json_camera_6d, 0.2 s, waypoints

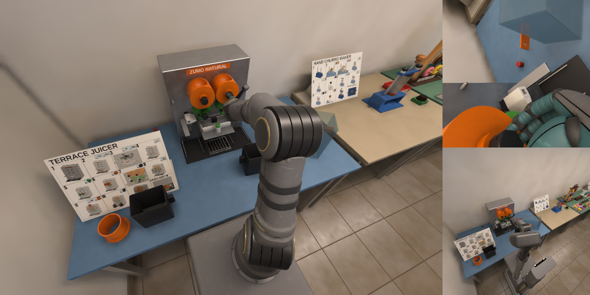R 39 -225 772, -34 -73 60, 49 41 77, 23, tips 12 20 104, 18 57 105, 3 55 105. Base. Camera 786, 0 -64 -77
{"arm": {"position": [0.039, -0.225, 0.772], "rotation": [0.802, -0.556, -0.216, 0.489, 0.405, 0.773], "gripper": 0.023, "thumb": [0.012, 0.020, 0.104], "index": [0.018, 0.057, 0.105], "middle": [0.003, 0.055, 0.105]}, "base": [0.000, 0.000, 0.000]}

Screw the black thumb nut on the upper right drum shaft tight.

{"arm": {"position": [0.041, -0.224, 0.772], "rotation": [0.855, -0.504, -0.120, 0.389, 0.471, 0.792], "gripper": 0.008, "thumb": [0.016, 0.038, 0.099], "index": [0.017, 0.044, 0.101], "middle": [0.004, 0.049, 0.103]}, "base": [0.000, 0.000, 0.000]}
